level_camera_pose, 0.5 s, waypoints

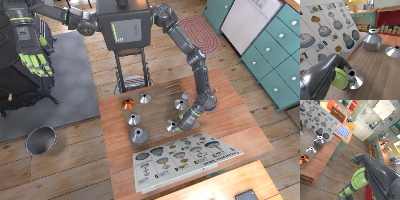R -390 445 388, 0 100 0, 19 0 -98, 96, tips 15 -12 123, 21 106 124, 4 106 125, -13 107 122, -28 104 102. L 149 784 234, -42 90 14, 33 1 95, 16, tips 16 -24 124, 15 -67 125, 7 -44 67, -10 -41 60, -22 -40 55. Base. Camera 827, 1 90 44, 100 -1 0
R403611347500600500519500402096t500500500i500500500m500500500r500500500l500500500 L537696308458590514533501595016t500500500i500500500m500500500r500500500l500500500 B500500500

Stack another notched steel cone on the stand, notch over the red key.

L537693309458590514533501595001t500493499i501506499m500499498r500499498l500499498
